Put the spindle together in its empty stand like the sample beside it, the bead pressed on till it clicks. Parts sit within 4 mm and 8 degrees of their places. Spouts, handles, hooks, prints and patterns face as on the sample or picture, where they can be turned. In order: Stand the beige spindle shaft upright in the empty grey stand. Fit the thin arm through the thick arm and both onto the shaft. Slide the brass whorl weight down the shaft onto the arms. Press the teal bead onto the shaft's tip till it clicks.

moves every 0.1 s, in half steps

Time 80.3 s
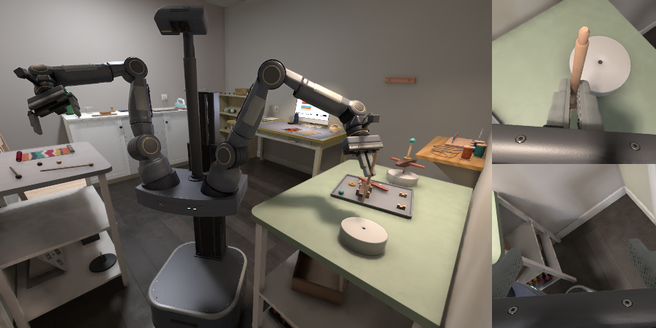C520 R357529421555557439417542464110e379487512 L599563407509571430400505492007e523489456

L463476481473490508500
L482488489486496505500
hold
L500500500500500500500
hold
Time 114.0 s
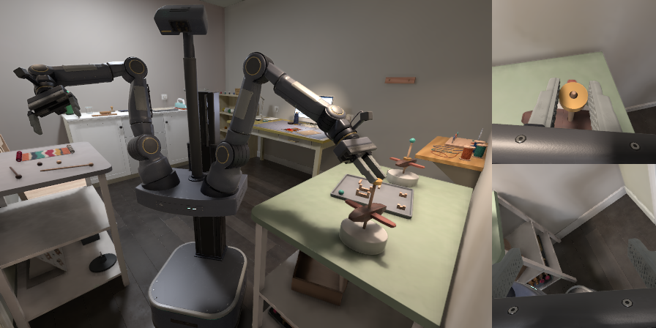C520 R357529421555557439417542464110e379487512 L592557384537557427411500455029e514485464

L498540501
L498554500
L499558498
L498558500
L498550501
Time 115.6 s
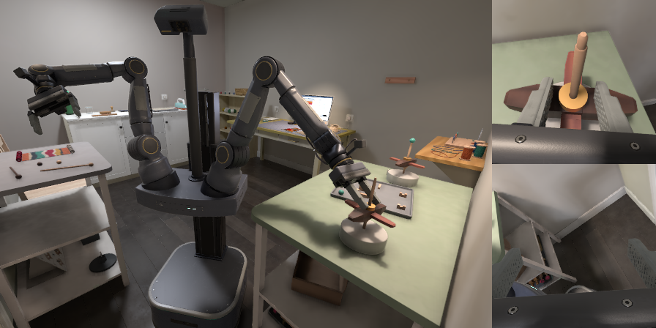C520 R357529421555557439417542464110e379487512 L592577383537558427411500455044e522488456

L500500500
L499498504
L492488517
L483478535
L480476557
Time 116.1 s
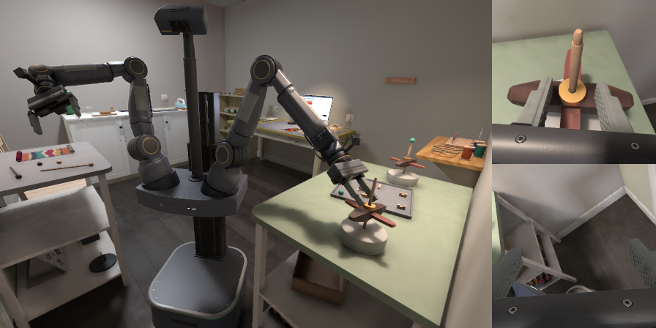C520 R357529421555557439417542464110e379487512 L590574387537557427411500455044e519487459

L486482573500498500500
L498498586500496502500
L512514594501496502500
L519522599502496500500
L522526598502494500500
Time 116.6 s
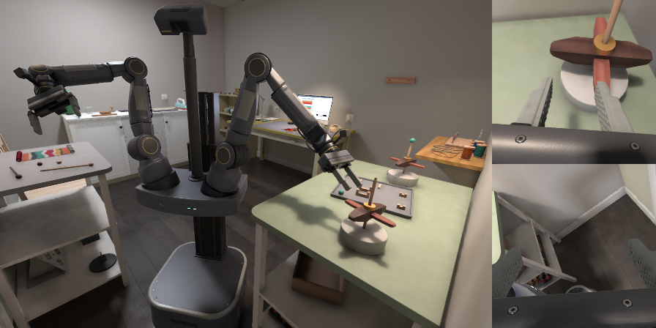C520 R357529421555557439417542464110e379487512 L591575410539558429412500452044e514485463

L522526596501494502500
L522528596501494502500
L522530596502492500500
L524532598504492501500
L523532594504492501500
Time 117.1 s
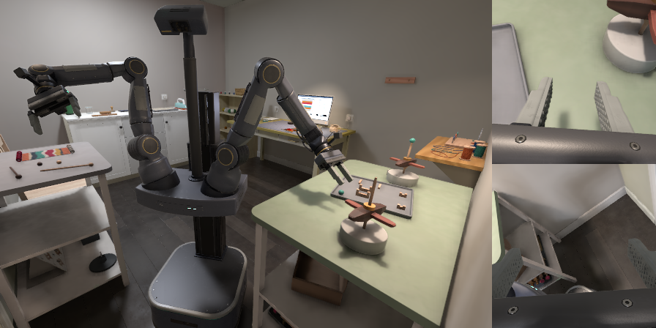C520 R357529421555557439417542464110e379487512 L596582433543559432415500447044e523489457

L522536596504492501500e562532490
L520534587502492500500
L516530578501492502500
L511522556502494500500
L508516537
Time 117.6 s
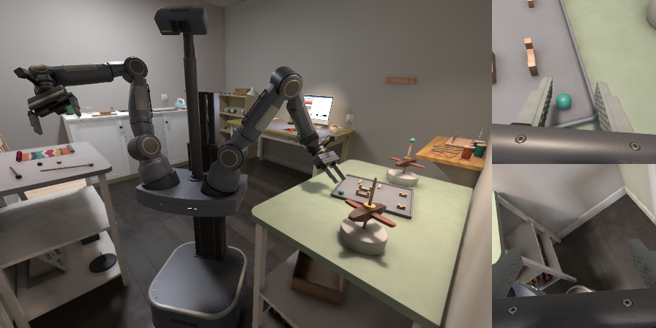C520 R358529421555557439417542464110e379487512 L602591457546562436419500441044e538497456

L504508519500498500500
hold
hold
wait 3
L499498498
hold
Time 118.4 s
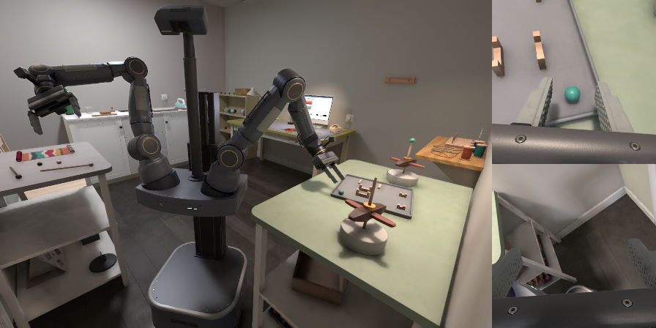C520 R357529421555557439417542464110e379487512 L602592459547562437420500440044e540499456

hold
hold
L503516495500500500490
L507534487
L510544484
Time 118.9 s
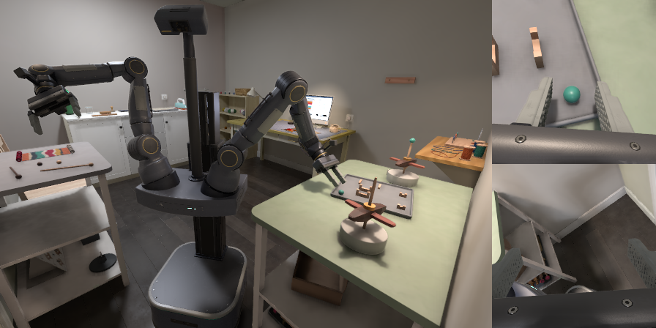C520 R357529421555557439417542464110e379487512 L603597457547562437420500440044e542501455

L510540486
L509532490
L506524491
L501514494
hold
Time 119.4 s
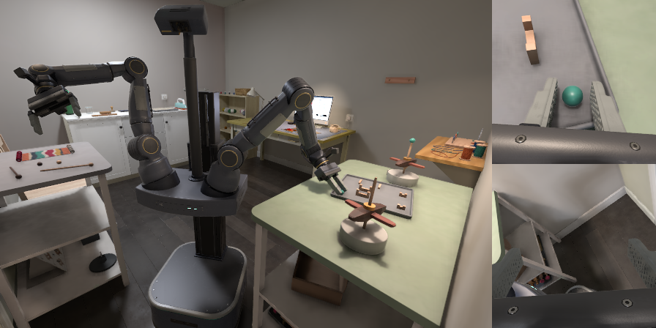C520 R358529421555557439417542464110e379487512 L605604455547562437420500440034e548506454

hold
hold
hold
L500500500500500500466
hold
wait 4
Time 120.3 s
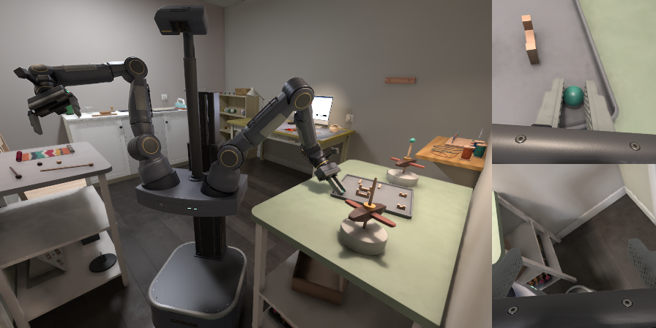C520 R357529421555557439417542464110e379487512 L605604455547562437420500440020e548506454

L500494502
L498476500
L498454493
L491438471500502500500
L484430449500504500500
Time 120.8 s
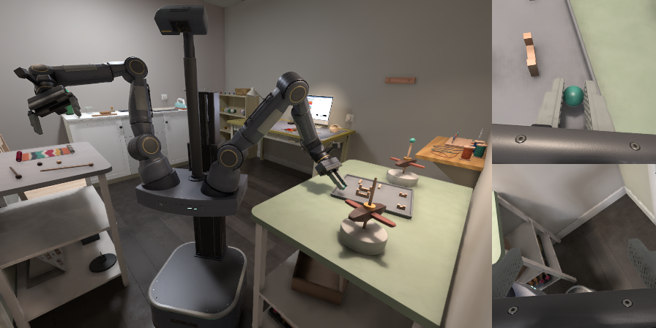C520 R358529421555557439417542464110e379487512 L605595453547562437420500441020e541500454

L478432431500506500500
L476434420500506500500
L476436414500508500500
L476438414500508500500
L476438414500508500500
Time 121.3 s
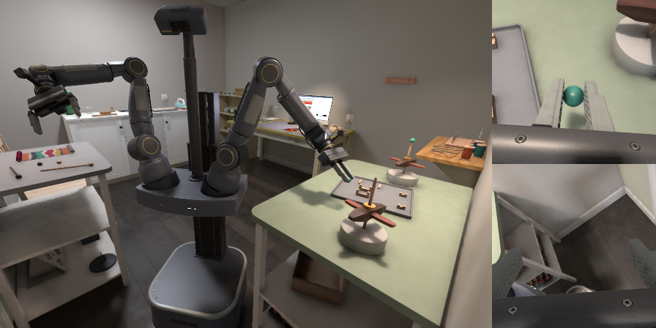C520 R357529421555557439417542464110e379487512 L598578432543562434416500446020e519487459

L475438416500506500500
L475436416500506500500
L476436414500508500500
L476438414498508500500
L475438416498506501500
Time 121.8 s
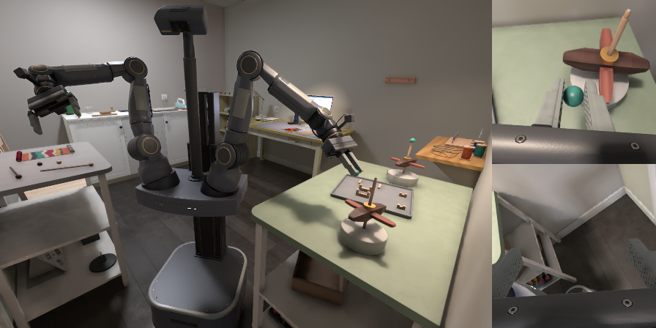C520 R357529421555557439417542464110e379487512 L592562409539562432413500451020e506483468

L477442425500506502500
L478446429500506500500
L484462447500504500500
L490474465
L496488485
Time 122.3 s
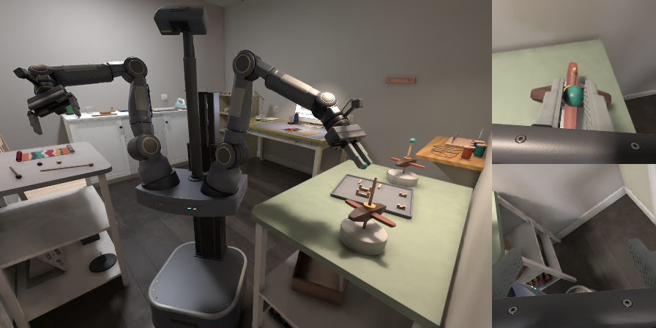C520 R357529421555557439417542464110e379487512 L587550393536562430411500454020e504483470

L499496496
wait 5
L500500502
hold
hold
L509500488
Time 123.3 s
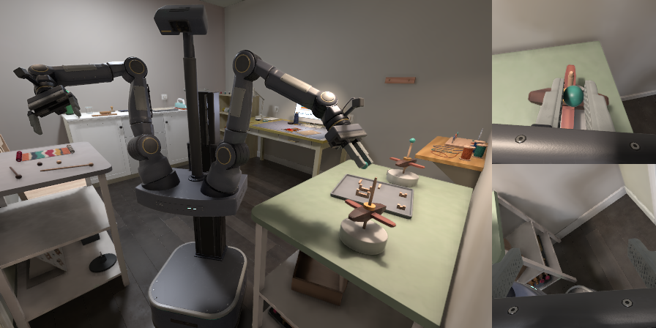C520 R357529421555557439417542464110e379487512 L587550392536562430411500454020e504483470

L517504473
L522506462
L523506464
L516510475
L507514487
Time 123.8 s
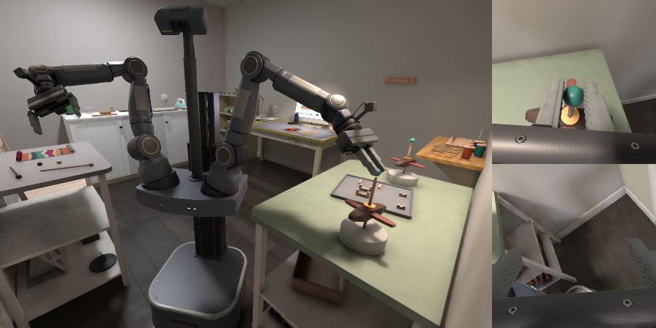C520 R357529421555557439417542464110e379487512 L592552384535562430411500454020e511484465

hold
hold
L500498502
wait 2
L500504500
L500508500
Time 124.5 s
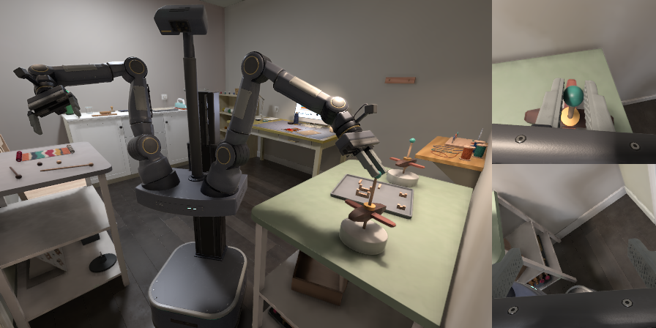C520 R357529421555557439417542464110e379487512 L592553384536562430411500454020e512484465

L500510502
L500508502500502500500
hold
L500502500
hold
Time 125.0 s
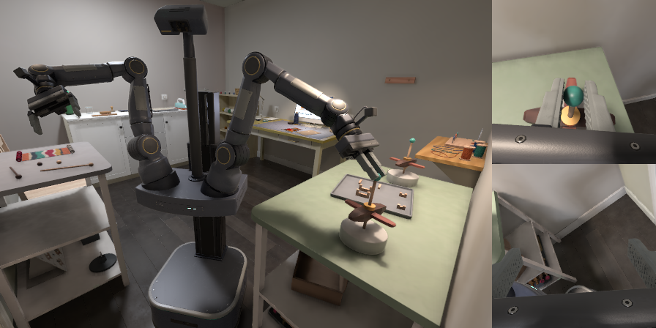C520 R357529421555557439417542464110e379487512 L592555384535562430411500455020e513485464

hold
hold
L498502500
L497504497
L497506497
L498510500
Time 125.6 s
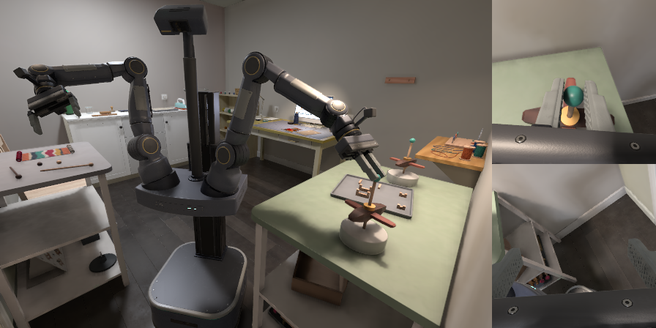C520 R357529421555557439417542464110e379487512 L592555383535561429411500455020e513485464

L500514500
L500518500
L500522500
L500526498
L500530498
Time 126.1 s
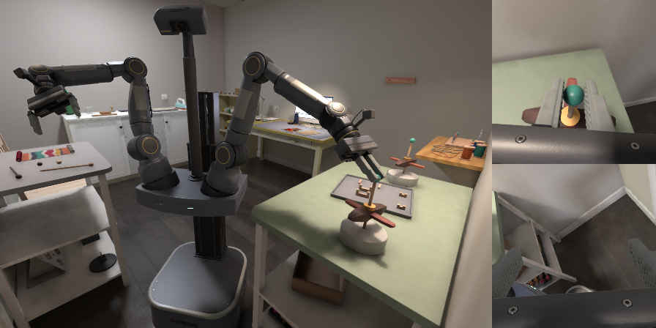C520 R357529421555557439417542464110e379487512 L592556383536560429411500455020e514485464

L499530498
L499530498
L500528498
L500526500
L500522500
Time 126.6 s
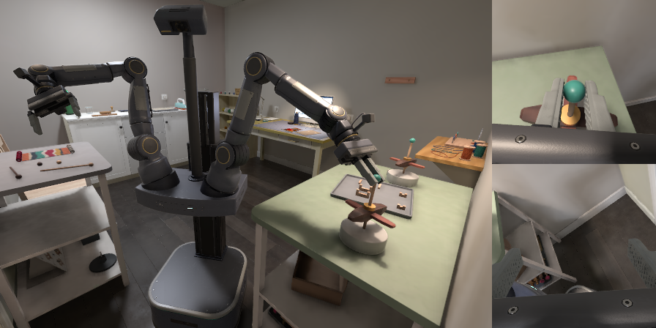C520 R357529421555557439417542464110e379487512 L592559383536561429411500455020e515485463

hold
hold
L500510502
L499502504
L500500502
hold
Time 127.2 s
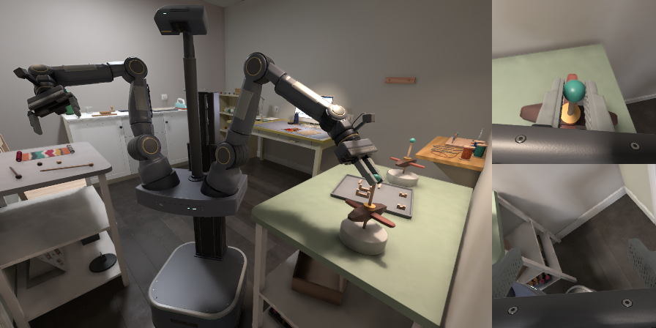C520 R357529421555557439417542464110e379487512 L592559383535562430411500455020e514485463

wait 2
L500500502500500500509
hold
L497502497
L495502495
L499502496
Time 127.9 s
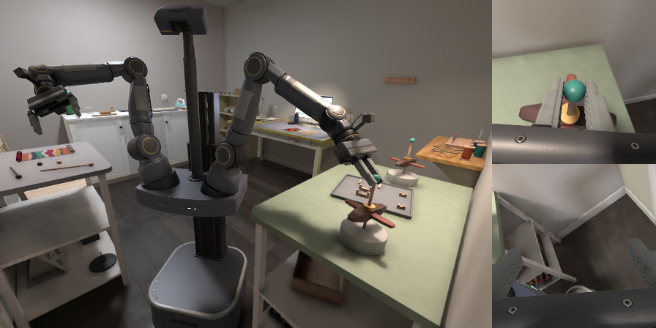C520 R357529421555557439417542464110e379487512 L591559383535562430411500455020e514485463

L504502499
L507502504
L504502507
L500502508
L494502507
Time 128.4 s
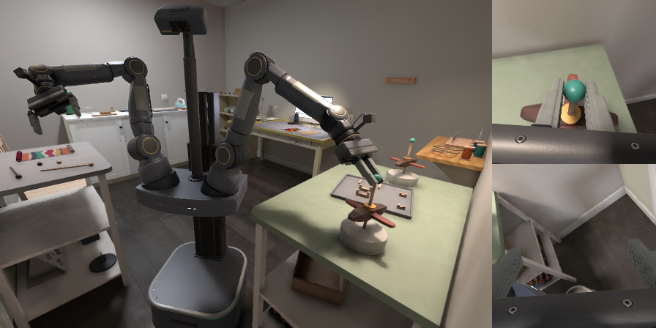C520 R357529421555557439417542464110e379487512 L592559383535562430411500455021e514485463

L493502502
L493502496
L498502493
L499500494
L503500497
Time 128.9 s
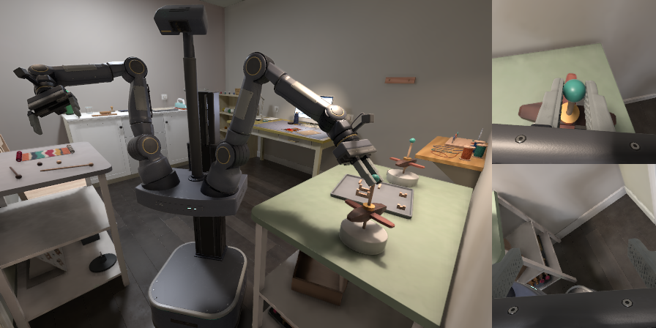C520 R357529421555557439417542464110e379487512 L591559383535562430411500455021e514485463

hold
hold
L502500500
hold
hold
L500500500500500500513
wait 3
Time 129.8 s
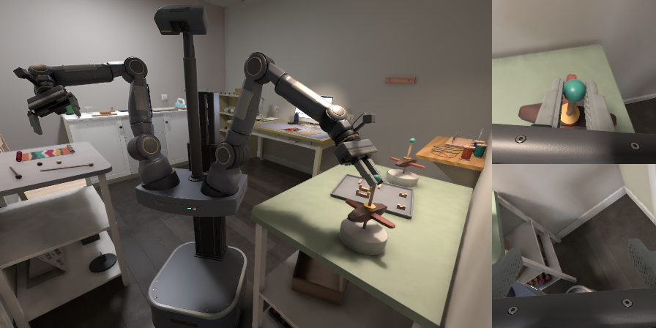C520 R357529421555557439417542464110e379487512 L591559382535562430411499455025e515485463

hold
L500500502
L497498503
L491488518
L484478533
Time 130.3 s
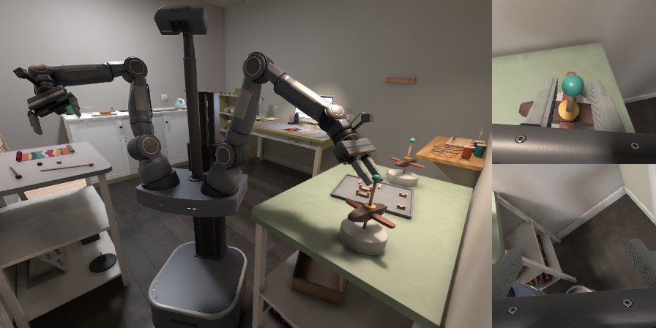C520 R357529421555557439417542464110e379487512 L590558385535562430411500455034e513485464

L476468548
L470464555
L472464555e442490527
L473466553
L478474542
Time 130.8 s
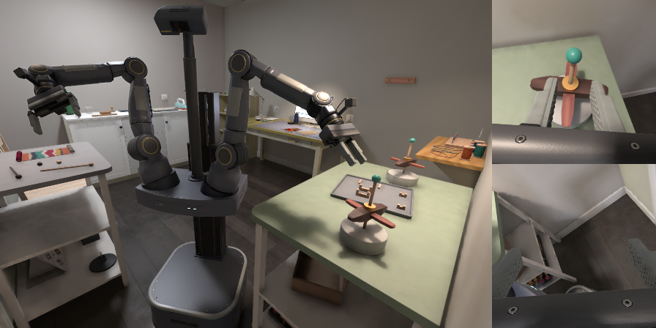C520 R357529421555557439417542464110e379487512 L583549398535562430411500455034e500482472

L484480531
L494490517
hold
L500500500
hold
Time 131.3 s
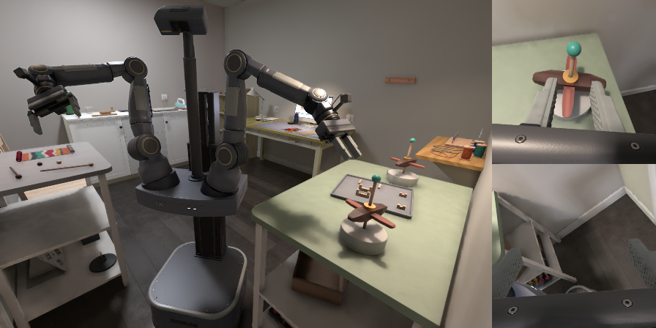C520 R357529421555557439417542464110e379487512 L582547401535562430411499455034e496482474

hold
hold
hold
hold
hold
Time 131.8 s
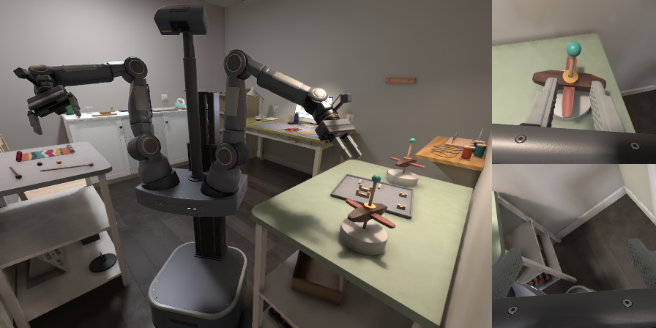C520 R357529421555557439417542464110e379487512 L582547401535562430411499455034e496482474

done
